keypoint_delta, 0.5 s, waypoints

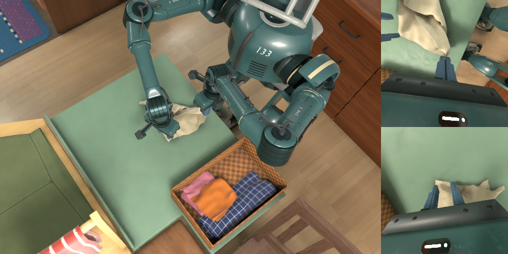R -39 1176 520, 8 100 6, -82 3 57, 29. L 103 1137 586, -10 99 -7, 78 12 61, 2. Base. Camera 1212, 4 91 42, 100 -4 0

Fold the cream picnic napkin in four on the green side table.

R507510502487502489509498511 L499500500506500504499499498
